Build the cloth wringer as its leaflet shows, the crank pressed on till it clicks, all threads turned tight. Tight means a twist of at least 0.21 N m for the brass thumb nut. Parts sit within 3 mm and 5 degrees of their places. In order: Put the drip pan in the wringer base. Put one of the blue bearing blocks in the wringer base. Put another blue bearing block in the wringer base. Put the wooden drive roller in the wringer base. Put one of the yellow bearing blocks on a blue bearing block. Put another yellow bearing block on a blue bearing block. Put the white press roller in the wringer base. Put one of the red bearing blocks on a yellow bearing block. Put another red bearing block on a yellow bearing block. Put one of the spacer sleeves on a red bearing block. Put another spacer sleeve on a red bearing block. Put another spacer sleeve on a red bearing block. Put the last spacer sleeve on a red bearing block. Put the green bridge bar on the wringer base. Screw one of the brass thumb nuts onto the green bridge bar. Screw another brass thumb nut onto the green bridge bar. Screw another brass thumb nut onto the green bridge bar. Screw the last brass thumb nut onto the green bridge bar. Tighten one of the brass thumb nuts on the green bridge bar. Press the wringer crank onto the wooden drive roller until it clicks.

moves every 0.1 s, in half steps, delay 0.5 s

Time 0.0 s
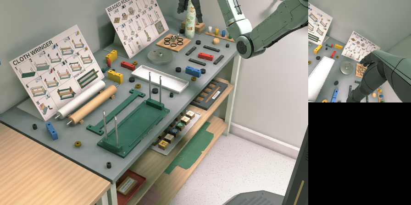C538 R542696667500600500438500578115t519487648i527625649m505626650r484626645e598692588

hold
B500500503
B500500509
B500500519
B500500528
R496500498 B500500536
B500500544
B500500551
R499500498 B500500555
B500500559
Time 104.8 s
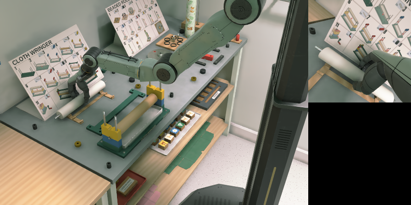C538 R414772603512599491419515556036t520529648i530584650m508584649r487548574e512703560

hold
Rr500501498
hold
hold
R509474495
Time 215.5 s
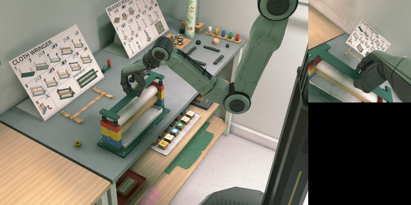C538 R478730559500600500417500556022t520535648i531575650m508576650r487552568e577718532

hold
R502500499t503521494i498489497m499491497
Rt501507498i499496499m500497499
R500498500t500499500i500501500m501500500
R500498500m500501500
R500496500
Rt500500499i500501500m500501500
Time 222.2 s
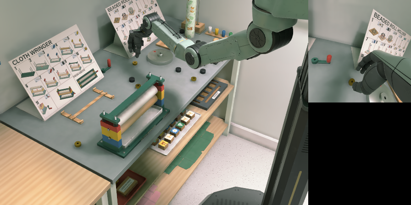C538 R474759689489599495461500592040t519526649i530585650m508586650r487549580e546709596

R500550500
R502540499500500500500
R502526499
R500512500
hold
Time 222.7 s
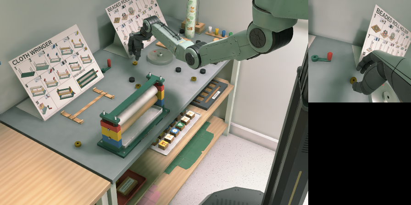C538 R474765688489599495461500592040t519526649i530585650m508586650r487549580e546709595

hold
Rm500501500
hold
R502502499
R502504499
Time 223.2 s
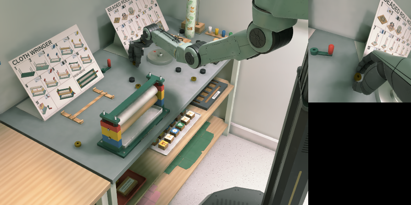C538 R474774688489599495460500592040t519526649i530585650m508585650r487549580e546709596

hold
Rm499501500
hold
R500502500t500501500m499500500
Rt500504500i500496500m500496500
Rt500505500
Rt500505500i500495500m501496500
Rt500504500i500495500m500496501
Rt500504500i500495500m500496501
Rt500504500i500495500m500496500
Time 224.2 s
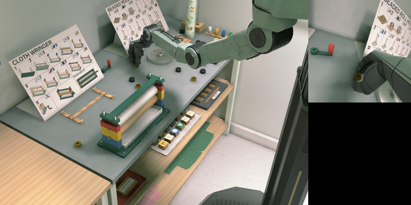C538 R474774688489599495460500592040t519527649i530585650m508586649r487549580e546709595

Rt500504500i500495500m500495500
Rt500499500i501500500m500495500
Rt500499500i500501500m500495500
Rm500495500
Rm500495500
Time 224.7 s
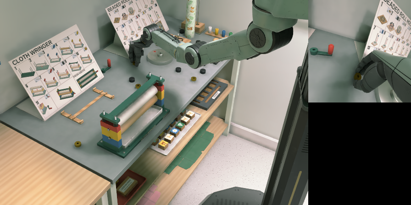C538 R474774688489599495460500592025t520534649i530577650m508579650r487549580e546709596

Rt500505499i500497499m500500499
Rt501510498i500495499m500499499r500500497
Rt501512497i499495498m500498498r500500496
Rt500509498i499496499
Rt500509498m500496499r500500497
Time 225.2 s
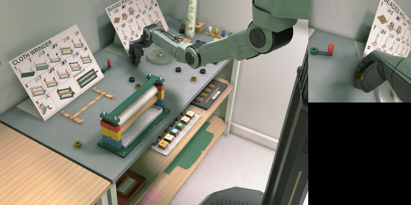C538 R474774688489599495460500592022t519533649i531577650m508572650r487549580e546709596

Ri499495499r500500497
Rr500500497
Rr500501497
R500496500r500501497
R500486500e500484500
R500470500r500501497e500464503
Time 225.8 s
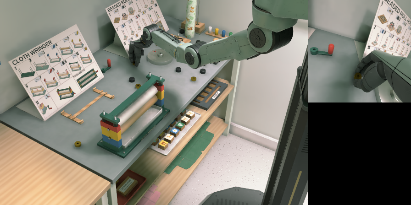C538 R474774688489599495460500592019t519536649i531575650m508573649r487549575e546709596

R500454500e500456500
R502446499e500458500
R500446500r499501498e500458500
R498454501e500458500
R499460498e500458500
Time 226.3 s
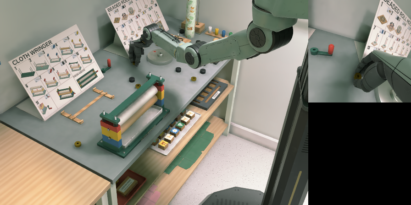C538 R474773688490599495460501592019t519536649i530575650m508573650r487550571e546708596

R499460498e500458500
R500456500e501458502
R500458500e501458502
R500460500e501458502
R500460500e501458502
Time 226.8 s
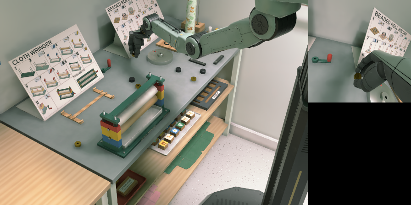C538 R474760688489599495460500592019t519536649i530575650m508573650r486551567e546696595

R500468500e500458503
R500482500e500468503
hold
hold
hold
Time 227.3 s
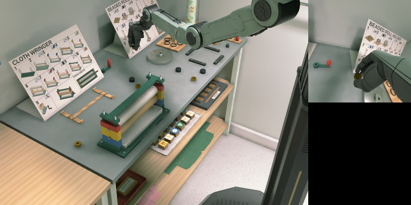C538 R474748688489599495460500592019t519536649i530575650m508573650r486551567e546684595

hold
hold
R505492478500496500500
R511486457501492502500
R514484442501488502500
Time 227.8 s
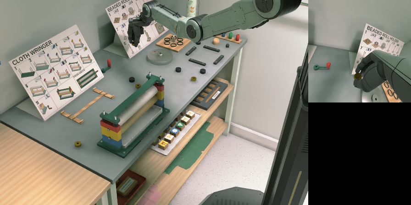C538 R474744688489599495460500592019t519536649i530575650m508573650r486551567e546678596

R516480432500488500500
R516480426499486498500
R517480418497484500500
R519478411497484500500
R523476403497482500500
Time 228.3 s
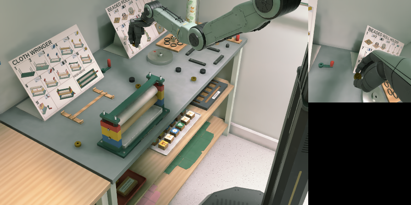C538 R475742682489599495457499590019t519536649i530575650m508573650r486551567e549685591

R523472400497482500500
R523472397499482498500
R522474395499480498500
R523476397497480500500
R523474397497480500500
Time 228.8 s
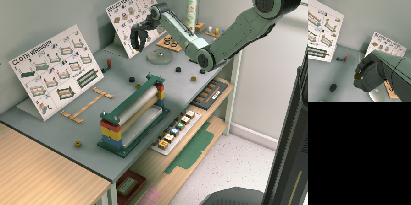C538 R480736660490599494445499583019t519536649i530575650m508573650r486551567e557700576

R523474397497480500500
R523476397497480500500
R522478395499480498500
R523480397499480498500
R519488411496484498500
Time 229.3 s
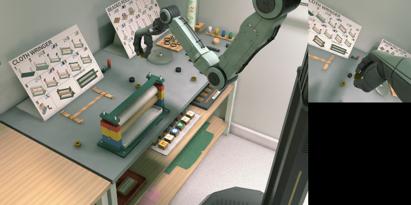C538 R487729632491599493431499573019t519536649i530575650m508573650r486551567e566711561

R515498430496488498500
R509502458497492500500
hold
hold
hold
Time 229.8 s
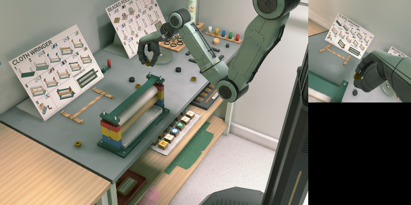C538 R493723603492599492419498559019t519536649i530575650m508573650r486551567e575716547

hold
hold
hold
R500498500
hold
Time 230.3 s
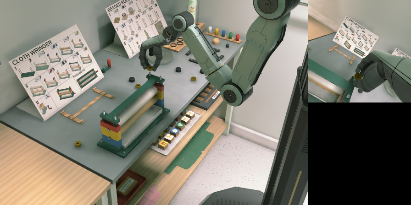C538 R495723596493599490417499556019t519536649i530575650m508573650r486551567e579718543

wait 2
R499500498500500497500
R497502500
R498506501
R498508501502500499500
R500508500
R500508500
R500510500
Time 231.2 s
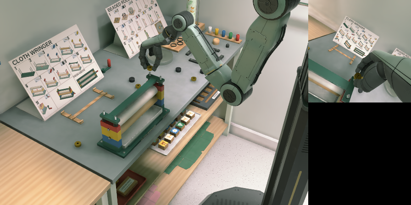C538 R495723596494599490417500556019t519536649i530575650m508573650r486551567e578717543

R500510500
R500508500
R500508500
R502508499
R502508499
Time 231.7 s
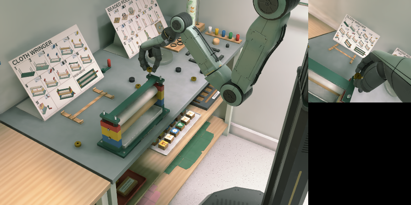C538 R494725596495599491417501555019t519536649i530575650m508573650r486551567e578718543

R500508500
R500508500
R500506500
hold
hold
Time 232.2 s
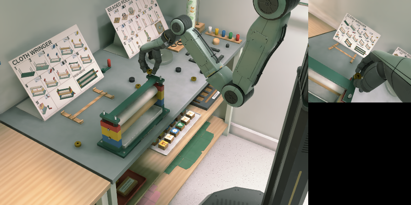C538 R494727596495599491417501555019t519536649i530575650m508573650r486551567e580718542

R500502500t501506499i500497499m499497499
R498504501502498499500t500501500i500499500m500499500
R485504504510494494500t500499500i500501500m500501500
R473504505517492489500
R468504487512494493500t500502499i500502500m500502500
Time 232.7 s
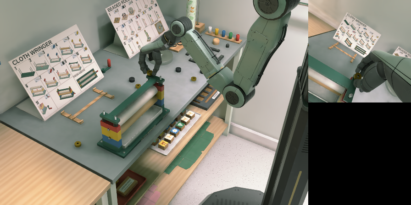C538 R494729596494599491417500556019t519536649i530575650m508573650r486551567e580718541

R473502465506496498500t501505499i500502500m500502500
R500502456t503508499
R527500464t502506499
R541498499t500503500m500503500r500498505
R542498538t500501500r500499506
R543502563r501498506
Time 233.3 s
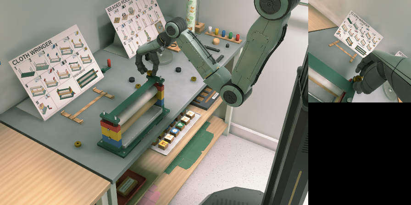C538 R491729596500600499414501552030t517526650i530576650m508573650r486551567e577717541

R536504564499502498500m498487496
R503504544i498492499m499492498
R464500517i498491498m500499500
R453498490i500498500r500500502
R459500469r500500504
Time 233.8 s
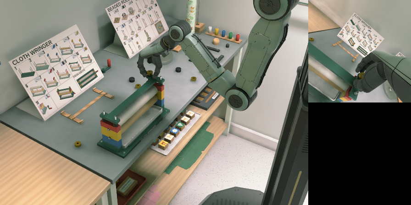C538 R496729592500600500414500550029t519535649i531577650m510589652r486550571e582719538

R470500458
R477500448t509507500i500501500m500501500
R499500449t511512499
R525500461t506510499
R540502501t500502500r500500501
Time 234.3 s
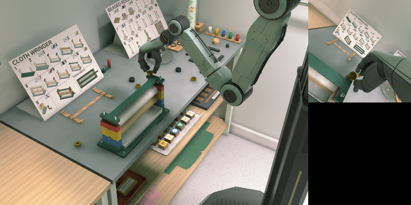C538 R494730601501600499414501551024t517533649i530576650m508577649r487549574e578717543

R542500541t498499500
R543502563t498498500m499495499r500500501
R537502566m498487497
R504502549i498492499m499491498
R464502520i498491498m500499500
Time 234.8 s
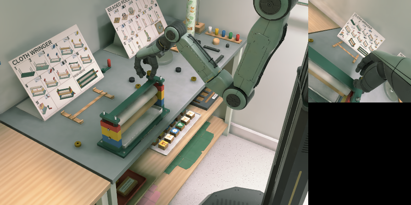C538 R492730589501600500414500551023t521536648i531578650m508578649r487549578e581718538

R453500490i500498499
R462500467r500500501
R470500455m500501500
R477500448t509506500
R499500449t512512499
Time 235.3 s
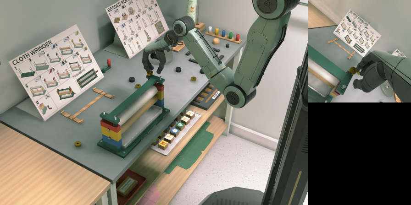C538 R499730601500600499414500551024t520535649i531579650m508576649r487549579e581718541

R523500462t506510499
R540500501t500502500
R545500541t498499500
R544502565t498498500
R536504564t499498500m498487497
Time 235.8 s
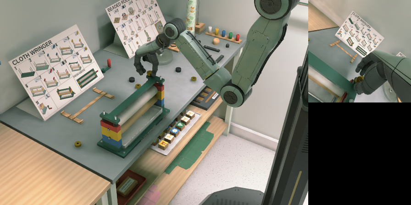C538 R490730593501600500414501551030t516528649i531577649m508577650r487549580e578718541

R503504547m500492497
R466500521i498491499m500499500
R453498490i499497500
R460500465i500500501m500502501
R470500455i500501500
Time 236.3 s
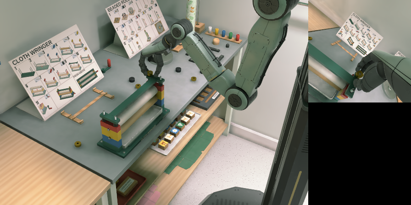C538 R497729596499600500414500550029t520536648i533585651m508583651r487549580e582718539

R477500448t509507500
R499500449t511513499
R526502462t506510499
R541502502t500501500
R543500542
